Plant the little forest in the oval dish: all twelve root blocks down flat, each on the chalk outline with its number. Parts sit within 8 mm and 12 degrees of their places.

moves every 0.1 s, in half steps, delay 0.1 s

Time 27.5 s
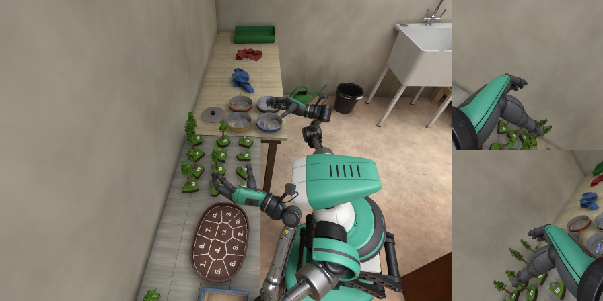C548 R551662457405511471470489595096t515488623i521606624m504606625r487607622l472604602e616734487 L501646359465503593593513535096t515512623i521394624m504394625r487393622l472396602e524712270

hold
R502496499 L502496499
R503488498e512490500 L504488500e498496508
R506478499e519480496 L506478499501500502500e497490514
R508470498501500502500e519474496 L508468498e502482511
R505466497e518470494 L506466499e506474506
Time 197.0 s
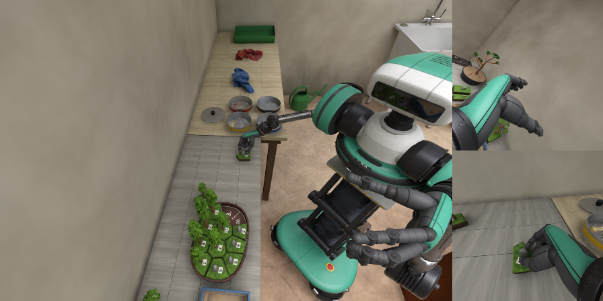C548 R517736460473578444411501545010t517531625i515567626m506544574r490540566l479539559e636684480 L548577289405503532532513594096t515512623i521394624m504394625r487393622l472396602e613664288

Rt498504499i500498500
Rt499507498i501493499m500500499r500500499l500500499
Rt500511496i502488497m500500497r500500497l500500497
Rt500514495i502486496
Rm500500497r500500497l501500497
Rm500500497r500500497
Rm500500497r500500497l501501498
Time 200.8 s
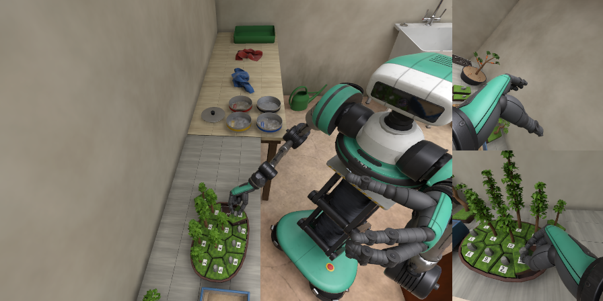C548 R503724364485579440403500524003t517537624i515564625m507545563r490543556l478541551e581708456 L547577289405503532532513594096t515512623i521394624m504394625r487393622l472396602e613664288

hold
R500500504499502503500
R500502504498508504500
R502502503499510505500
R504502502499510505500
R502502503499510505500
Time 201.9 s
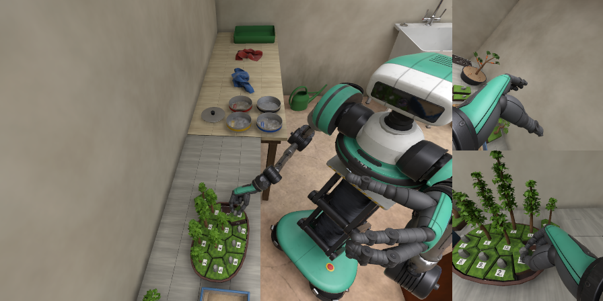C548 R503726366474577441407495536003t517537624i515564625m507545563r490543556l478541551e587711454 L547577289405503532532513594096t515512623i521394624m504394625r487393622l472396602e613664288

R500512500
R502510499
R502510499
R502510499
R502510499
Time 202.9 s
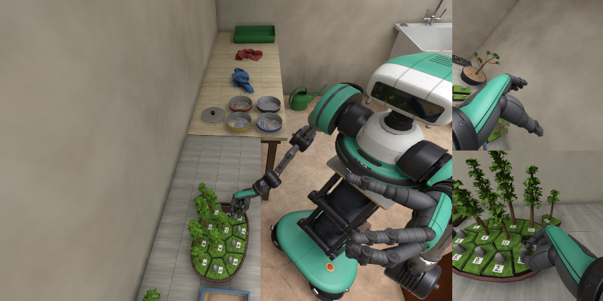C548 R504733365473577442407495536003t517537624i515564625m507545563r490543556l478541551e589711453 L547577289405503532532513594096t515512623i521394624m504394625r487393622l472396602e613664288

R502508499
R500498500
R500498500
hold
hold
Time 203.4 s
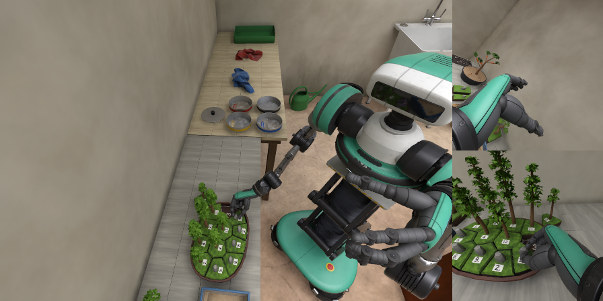C548 R504733365473577442407495536003t517537624i516564625m507545563r490543556l478541551e590711452 L547577289405503532532513594096t515512623i521394624m504394625r487393622l472396602e613664288

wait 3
Rt501505499i501495499
R500498500t500499500i500501500
R500496500
R501494502t500499500i500502500
R503488510500500496500t500498500i500502500
R507482519499500491500t500497500i500503500
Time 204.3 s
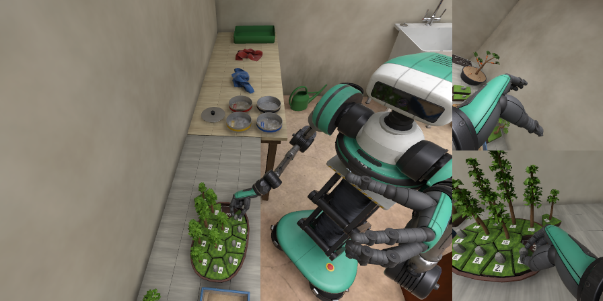C548 R504732365474577442407496536006t517535624i516566625m507545563r490543556l478541551e590711452 L547577289405503532532513594096t515512623i521394624m504394625r487393622l472396602e613664288

R510472529499500491500t499487500i500509500m500499505r500500503l500499501
R512466535502500496500t499493500i500502500m500498507r500498506l501498505
R503462533502506499500t499494500i500501500m500498507r500499504l501499504
R490458522500512500500i500497500m500500506r500498505l500500504
R472450516498522501500t499499500l500499504e481506476
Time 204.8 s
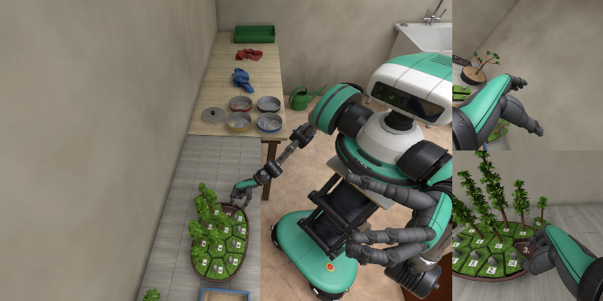C548 R505724373475578443408500539017t516525624i516571625m507543570r490542561l478540555e590710457 L547577289405503532532513594096t515512623i521394624m504394625r487393622l472396602e613664288

R457442514497530502500m500501503r500498503l501499504e470508457
R452442512497534502500r500500502e465510444
R450448513497536502500r500500502e464508440
R455464518497536502500e470504446
R459480522498538504500e478500455
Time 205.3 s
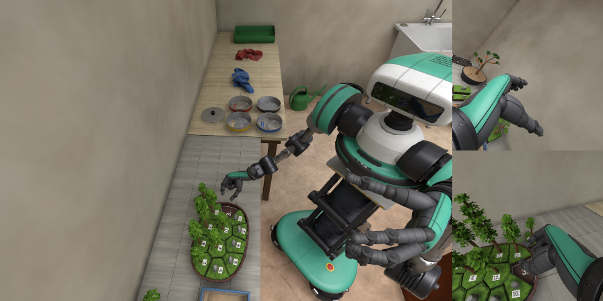C548 R493710377458576450423500564017t515525624i516570625m507544574r490540565l479539559e582712446 L547577289405503532532513594096t515512623i521394624m504394625r487393622l472396602e613664288

R464498526498538504500
R466514529496536505500
R467528531497536507500
R469536530499536505500
R469538530498536504500
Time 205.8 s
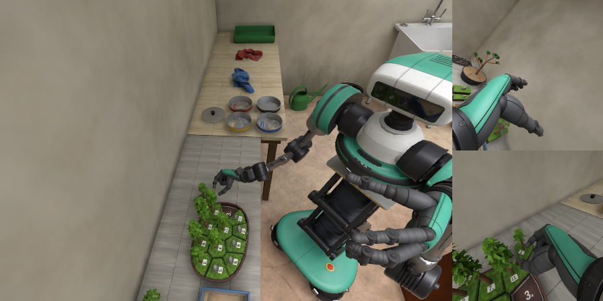C548 R483712386440572465450500586017t515525624i516570625m507544574r490540566l479539559e580712436 L547577289405503532532513594096t515512623i521394624m504394625r487393622l472396602e613664288

R469538530499536505500e489498478
R474538527499532505500e483496491
R482538525499526505500e489496497
R494540522497516507500
R506540518497506507500
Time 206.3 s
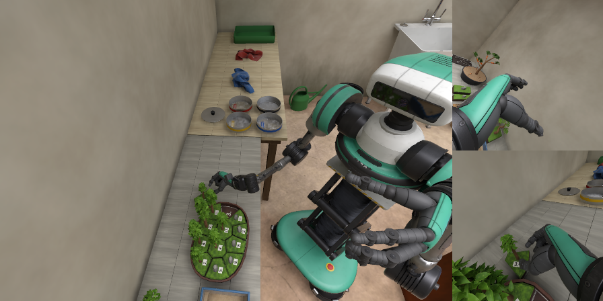C548 R476722393430569482474500597017t515525624i516570625m507544574r490540566l479539559e577712432 L547577289405503532532513594096t515512623i521394624m504394625r487393622l472396602e613664288

R503532510499500505500
R494518501500498504500
R495510499
R497504499
hold
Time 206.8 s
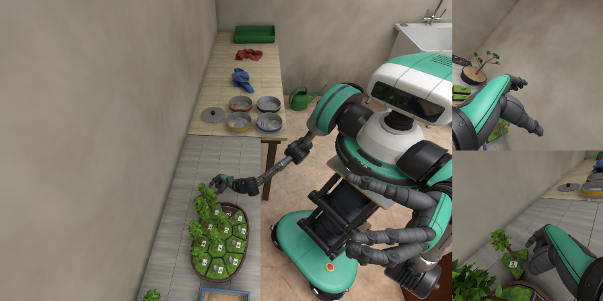C548 R476729395427566482476499597017t515525624i516570625m507544574r490540566l479539559e580712434 L547577289405503532532513594096t515512623i521394624m504394625r487393622l472396602e613664288

hold
R493500497
R483504494t500502500i500498500
R468510489t500503500
R460512487t500507499i500494499m500500499r500500499l500500499
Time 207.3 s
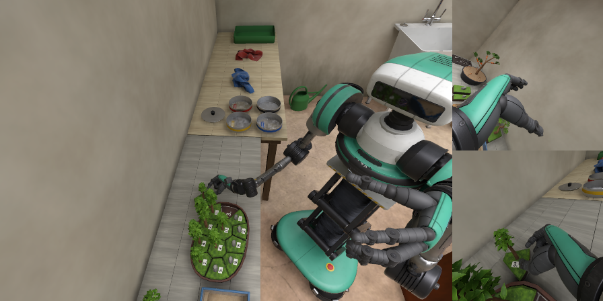C548 R473730394427566482476499597016t515526624i516569625m507544574r490540566l479539559e579712433 L547577289405503532532513594096t515512623i521394624m504394625r487393622l472396602e613664288

R465510488t499500500i499500500m499500500r500500501l500500501
R478508494t500504499i500496499r500500499l500501500
R490502499t500498500i500500501m500500501r500500501l500500501
Rt500502500i500498500r500500499l500500499
R500500500t500497501i500501501r500500501l500499500
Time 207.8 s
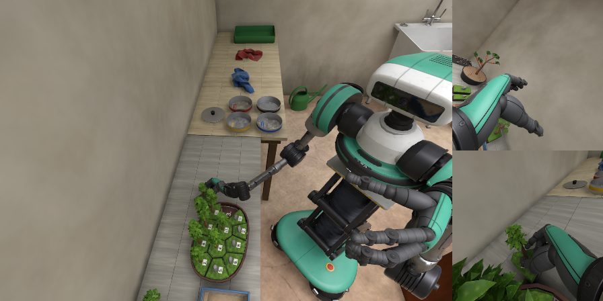C548 R466732392427566482476499597010t515530624i516565625m506544574r490540566l479539559e573710428 L547577289405503532532513594096t515512623i521394624m504394625r487393622l472396602e613664288

Rt500501501i500498500
Rt500504500i500495500l500500501
Rt500506500i500494500
Rt500506500i500495500
Rt500504500i501494500
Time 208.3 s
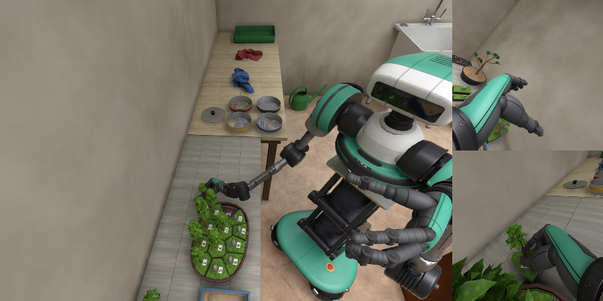C548 R466732392427566482476500597005t515532624i516562626m507544574r490540566l478539560e573710428 L547577289405503532532513594096t515512623i521394624m504394625r487393622l472396602e613664288

Rt500505500i501494500
Rt500500499i501494500
Rt500504498i500496498r500500499l501500499
Rt501509497i501492496m500500498r500500497l501501498
Rt501515495i502489495m500500497l501500497
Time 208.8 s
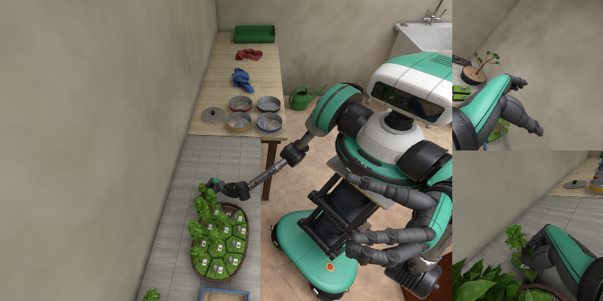C548 R466732392427566482476500597000t515534624i516556626m507544574r490540566l479539560e573710428 L547577289405503532532513594096t515512623i521394624m504394625r487393622l472396602e613664288

Rt501514496m500500497r500500497l501500497
Rt501512496m500500497r500500497
Rm500500497r500500497l500500497
Rm500500497r500500497
hold
R500496500m500500497r500501497l500501498
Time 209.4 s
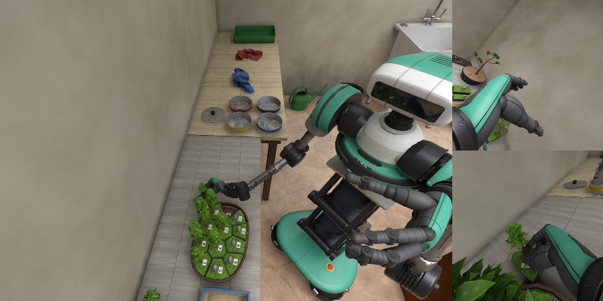C548 R466732392427566482476500597000t515537624i516556625m507544569r490540561l479539555e573710428 L547577289405503532532513594096t515512623i521394624m504394625r487393622l472396602e613664288

R501488502
R500478504498498501500
R500470512498492501500t502511497m500500497r499501498l500501498e499500526
R501466521500486500500
R505468525500480500500
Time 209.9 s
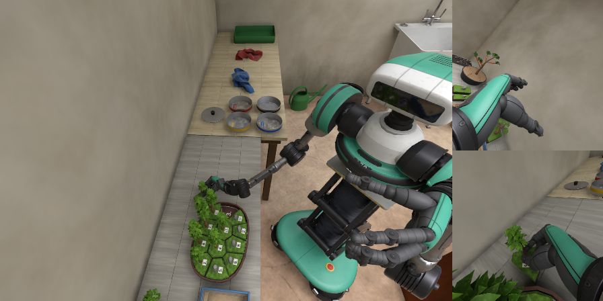C548 R466729393427565480474500597000t514537624i517556625m507544565r490541557l479540552e573710431 L547577288405503532532513594096t515512623i521394624m504394625r487393622l472396602e613664288

R515474521500474500500t503512496m500501499r500502499l500501499
R530476508500470500500
R544476495500468500500
R552478485501466502500
R553482483501464502500e530492562
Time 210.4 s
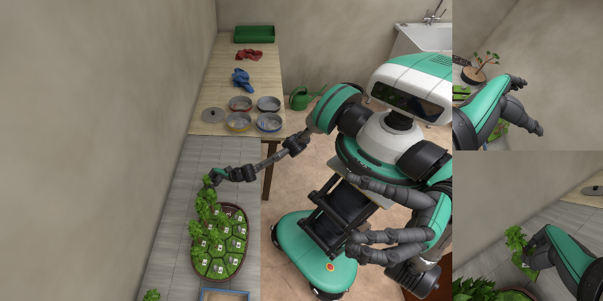C548 R472721396434566463451500587000t515537624i517556625m507545563r490543556l478542550e579711445 L547577289405503532532513594096t515512623i521394624m504394625r487393622l472396602e613664288

R550488482500464500500e525488562
R547492481499464498500e522484557
R547494477500466500500e519482552
R545496473498466501500e512480548
R537500464500464500500
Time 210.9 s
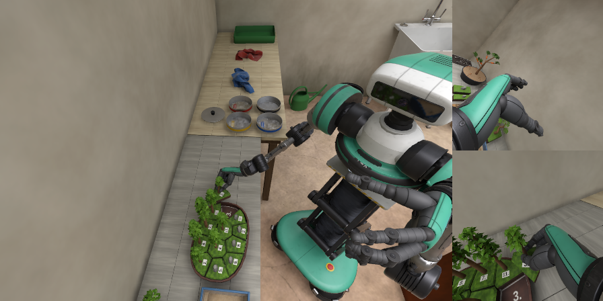C548 R485718391448566446428500569000t515537624i517556625m507545563r490543556l478542550e586707460 L547577289405503532532513594096t515512623i521394624m504394625r487393622l472396602e613663288

R526502454500466500500
R514504450500470500500
R506506452499474498500
R502504464499482498500
R500502477500490500500
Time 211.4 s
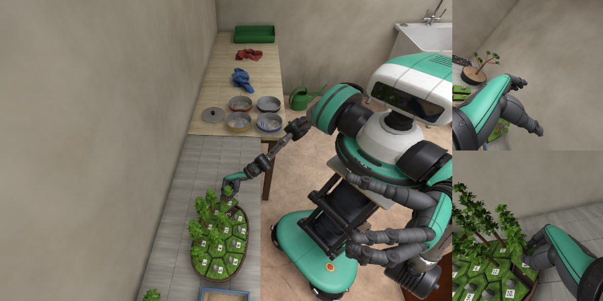C548 R493719377468566432409500542000t515537624i517557625m507545563r490543556l478542550e583704465 L547577289405503532532513594096t515512623i521394624m504394625r487393622l472396602e613664288

R500500488
hold
Rt503511496
hold
hold
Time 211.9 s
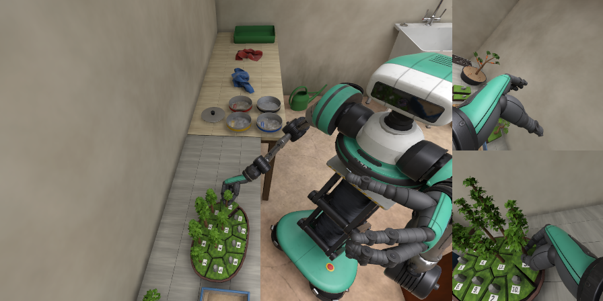C548 R493720374471566430408500538000t515537624i517556625m507545563r490543556l478542550e581704465 L547577289405503532532513594096t515512623i521394624m504394625r487393622l472396602e613664288

R503502501500502500500
R504506502500506500500
R504510502
R503510501
R500510500e501498502
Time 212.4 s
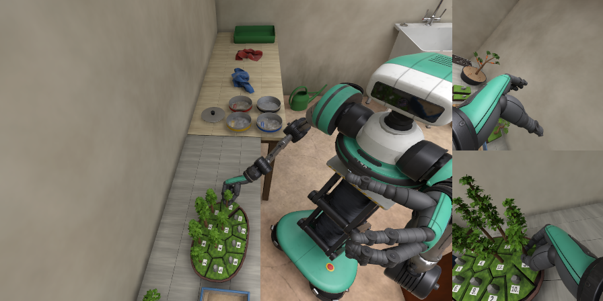C548 R493721374469566431409500540000t515536624i517556625m507545563r490543556l478542550e583705464 L547577289405503532532513594096t515512623i521394624m504394625r487393622l472396602e613664288

R500510500e499498503
R500510500e503500501
R500512500e504502500
R500510500e504502500
R502510499e504502500
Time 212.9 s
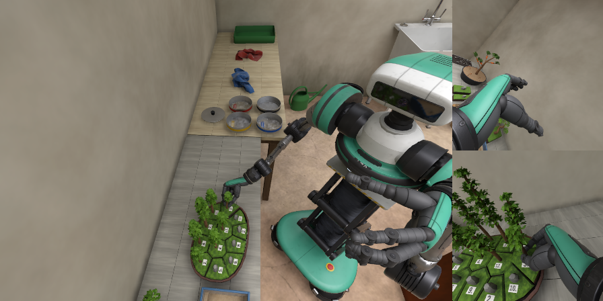C548 R493724374469566431409500540000t515536624i517556625m507545563r490543556l478542550e583705464 L547577289405503532532513594096t515512623i521394624m504394625r487393622l472396602e613663288

R502510499e503502498
R500510500e503502498
R500510500e503502498
R499508498e502502499
R500508500e502502499
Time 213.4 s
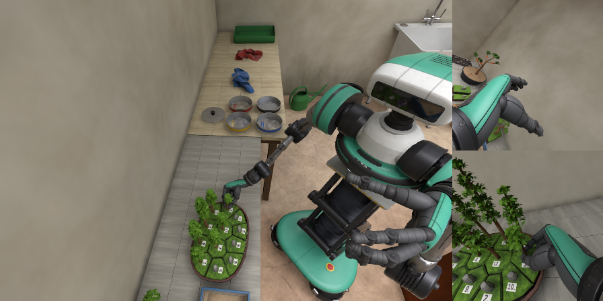C548 R493727374469566431409500540000t515536624i517556625m507545563r490543556l478542550e584706463 L547577289405503532532513594096t515512623i521394624m504394625r487393622l472396602e613664288

R500508500t504511497e503502498
R500506500e503502498
R502502499e502500499
hold
hold
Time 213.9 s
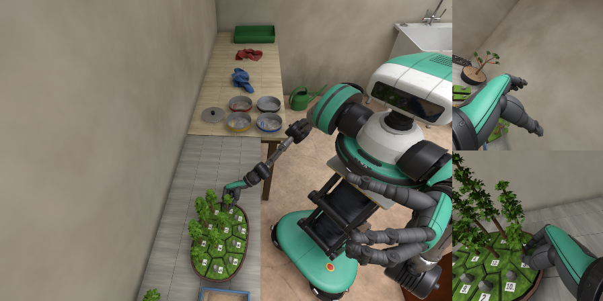C548 R493729374469566431409500540000t517536624i517556625m507545563r490543556l478542550e585706463 L547577289405503532532513594096t515512623i521394624m504394625r487393622l472396602e613664288

R500500500t502510497i501490497
Rt500504499i500496499
R500498500t500499500i500501500
R501498502
R504494511t500498500i500502500
R510492524i500502500
R519490540t500496500i499505500m500500501
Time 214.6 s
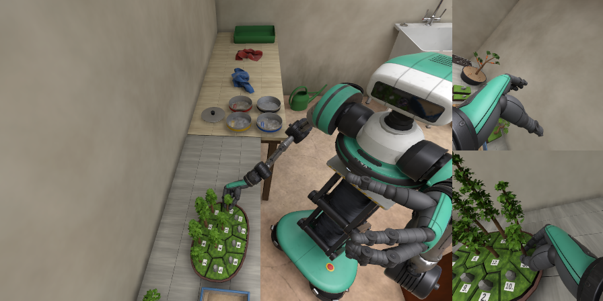C548 R494729374469566431409500540002t516535625i516558626m507545563r490543556l478542550e585706464 L547577289405503532532513594096t515512623i521394624m504394625r487393622l472396602e613664288

R523486547t500498500i500502500m500501503r500499502l500499501
R530482535500506500500t499493500i499507500m500499507r500498506l501498505e528486532
R539480514502512499500t499489500i499511500m500499504r500498504l501497505
R556478485503520498500t499485500i499515500m499499506r500498506l501499506
R571476458503524498500t500483500i500517500m500499504r500499505
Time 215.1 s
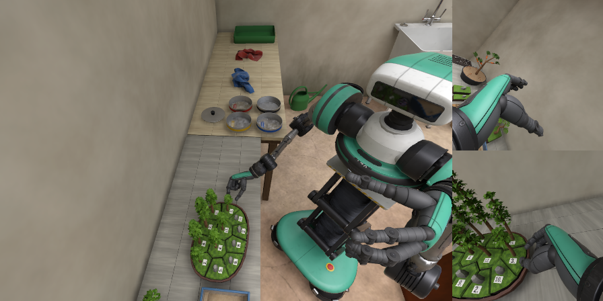C548 R500725384467566432410500543011t516529625i516564626m507544568r490542560l478540554e593703471 L547577289405503532532513594096t515512623i521394624m504394625r487393622l472396602e613664288

R563474434503520498500i500512500m500499504e523544421
R549476418503510498500m500500503r500500502l500500502e497536416
R527470405505492497500t500497500r500500501e472528421
R512464400505478497500e453518428
R514458403503474498500e450510432
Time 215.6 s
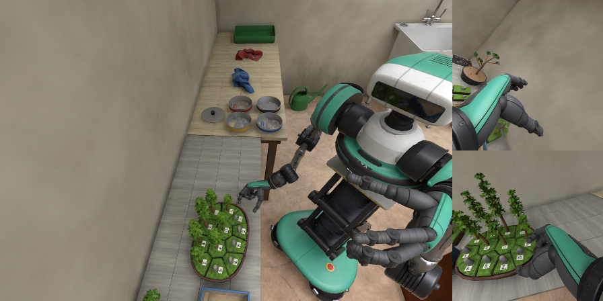C548 R515718366461569439416500554039t515510625i515584626m506543574r490540565l479539559e596712452 L548577289405503532532513594096t515512623i521394624m504394625r487393622l472396602e613663288

R526456408503478498500e461506430
R543460419503486498500e475504434
R553468436503494498500e469498448
R547478458e473496467
R531486477502500499500e478496483
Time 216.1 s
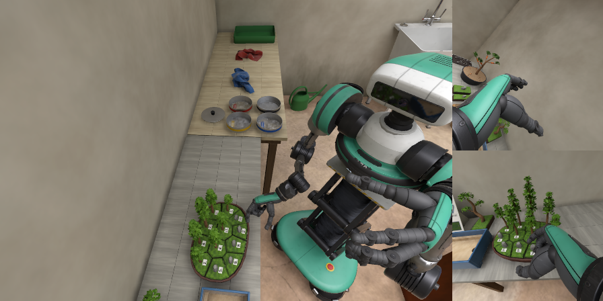C548 R524708343472572437408500540040t515509625i515584626m506544575r490540566l478539559e586714434 L547577289405503532532513594096t515512623i521394624m504394625r487393622l472396602e613664288

R513494490e486496492
R503498498500500500500e493498500
hold
hold
hold
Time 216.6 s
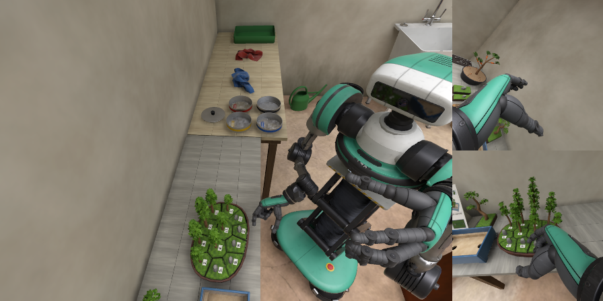C548 R528706339472573438409500541040t515509625i515584626m506544575r490540566l478539559e582713432 L547577289405503532532513594096t515512623i521394624m504394625r487393622l472396602e613664288

hold
hold
hold
hold
hold
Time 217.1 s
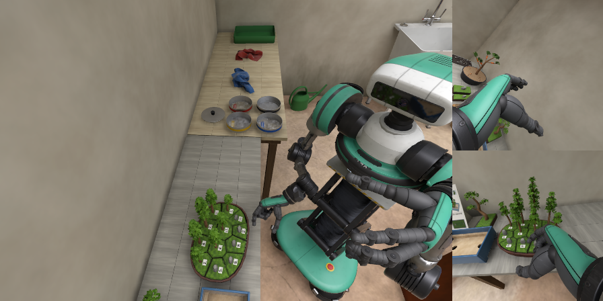C548 R528706339472573437409500541040t515509625i515584626m506544575r490540566l478539559e582713432 L547577289405503532532513594096t515512623i521394624m504394625r487393622l472396602e613664288

hold
hold
hold
hold
hold
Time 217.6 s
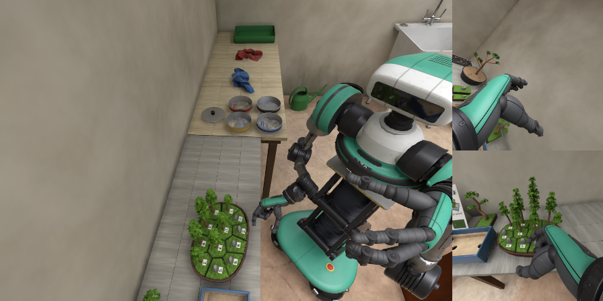C548 R528706339472573437409500541040t515509625i515584626m506544575r490540566l478539559e582713432 L547577289405503532532513594096t515512623i521394624m504394625r487393622l472396602e613664288

done
